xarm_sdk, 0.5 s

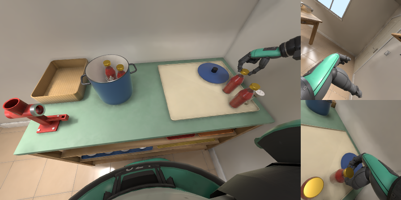R 456 -571 166, 0 0 -100, 83 56 0, 29, tips 15 23 124, 24 68 126, 6 67 125, -9 40 59, -21 40 54. L 277 613 256, 83 46 -33, 48 -87 -1, 96, tips 15 12 123, 21 -106 124, 4 -106 125, -13 -107 122, -28 -104 102. Base. Camera 105 -14 542, 56 -11 -82, -18 -98 1
right.set_servo_cartesian([455.7, -571.5, 166.4, -179.8, 0.0, 124.0])
right.set_gripper_position(259)
right.move_thumb(15.2, 23.4, 124.3)
right.move_index(24.1, 67.9, 125.7)
right.move_middle(6.1, 67.3, 125.3)
right.move_ring(-9.5, 40.4, 59.3)
right.move_little(-20.8, 40.3, 54.2)
left.set_servo_cartesian([276.5, 612.8, 255.7, -178.2, -71.0, 27.2])
left.set_gripper_position(850)
left.move_thumb(15.0, 12.0, 123.1)
left.move_index(21.1, -105.7, 124.2)
left.move_middle(4.0, -106.2, 125.3)
left.move_ring(-12.6, -106.9, 121.5)
left.move_little(-28.1, -104.4, 102.2)
base.move(0.0, 0.0, 0.0)

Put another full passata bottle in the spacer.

right.set_servo_cartesian([458.6, -546.6, 218.5, -180.1, 0.3, 123.2])
right.set_gripper_position(126)
right.move_thumb(17.2, 48.7, 116.1)
right.move_index(22.1, 54.2, 122.2)
right.move_middle(5.9, 54.5, 120.2)
right.move_ring(-10.5, 41.4, 57.3)
right.move_little(-21.1, 41.4, 51.5)
left.set_servo_cartesian([276.4, 612.9, 255.7, -178.2, -71.0, 27.3])
base.move(0.0, 0.1, 0.0)
